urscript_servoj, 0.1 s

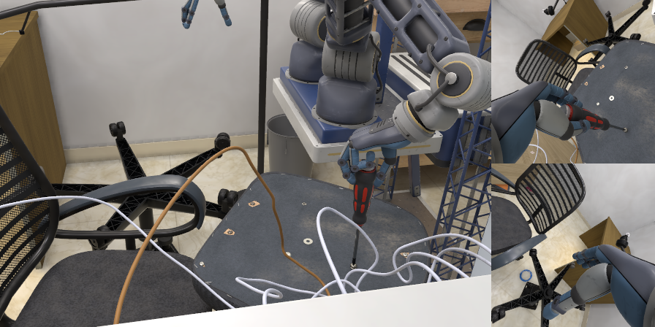R joints -18 -14 11 132 -28 32 50, 521 8 951, 0 0 -100, 100 0 0, 81, tips 13 -10 103, 18 89 104, 3 90 105, -11 90 102. L joints 58 40 -42 89 -126 -94 34, 337 579 852, 4 -2 -100, -83 55 -5, 20, tips 12 -20 104, 19 -52 105, 3 -55 105, -8 -37 47. Torso joints 359. Camera 650 1224 1289, -16 -84 -51, -98 18 1
servoj([-0.3178, -0.2429, 0.1890, 2.2991, -0.4953, 0.5612, 0.8672]) # right
rq_move(0) # right
set_thumb([0.013, -0.010, 0.103]) # right
set_index([0.018, 0.089, 0.104]) # right
set_middle([0.003, 0.090, 0.105]) # right
set_ring([-0.011, 0.090, 0.102]) # right
servoj([1.0072, 0.6947, -0.7254, 1.5615, -2.2074, -1.6341, 0.6004]) # left
rq_move(191) # left
set_thumb([0.012, -0.020, 0.104]) # left
set_index([0.019, -0.052, 0.105]) # left
set_middle([0.003, -0.055, 0.105]) # left
set_ring([-0.008, -0.037, 0.047]) # left
set_torso([0.359])

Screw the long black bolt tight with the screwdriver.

servoj([0.9197, 0.5887, -0.8224, 1.7863, -2.0060, -1.3768, 0.8672]) # left
rq_move(238) # left
set_thumb([0.011, -0.042, 0.098]) # left
set_index([0.018, -0.047, 0.104]) # left
set_middle([0.004, -0.038, 0.097]) # left
set_ring([-0.008, -0.036, 0.047]) # left
